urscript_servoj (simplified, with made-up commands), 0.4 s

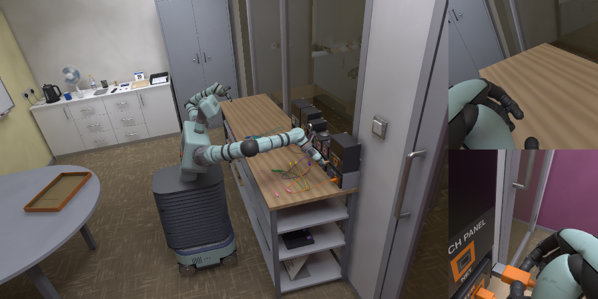R joints 128 73 -111 73 -136 86 -70, 732 -443 143, 56 1 -83, -2 -100 -3, 4, tips 14 27 91, 15 49 92, 5 38 52. L joints 141 129 -85 131 -156 131 -113, 423 481 242, 52 -5 -85, -10 -100 0, 15, tips 14 -20 91, 14 -59 92, 6 -36 62. Torso joints 95. Base. Camera 114 -1619 1013, 8 87 -49, 98 -16 -13
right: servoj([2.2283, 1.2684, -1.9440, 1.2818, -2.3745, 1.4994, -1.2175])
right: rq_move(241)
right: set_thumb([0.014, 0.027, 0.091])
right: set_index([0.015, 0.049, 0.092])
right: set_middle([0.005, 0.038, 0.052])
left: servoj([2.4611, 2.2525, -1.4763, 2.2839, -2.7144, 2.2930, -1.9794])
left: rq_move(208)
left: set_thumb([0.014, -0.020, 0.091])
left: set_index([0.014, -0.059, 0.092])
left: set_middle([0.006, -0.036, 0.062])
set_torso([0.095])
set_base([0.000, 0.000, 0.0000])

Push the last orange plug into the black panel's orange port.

right: servoj([2.1680, 1.2291, -1.8994, 1.1809, -2.3292, 1.3693, -1.2883])
right: rq_move(255)
right: set_thumb([0.019, 0.057, 0.066])
right: set_index([0.023, 0.021, 0.063])
right: set_middle([0.005, 0.038, 0.051])
left: servoj([2.4613, 2.2535, -1.4756, 2.2842, -2.7143, 2.2933, -1.9803])
set_base([0.000, 0.000, 0.0004])
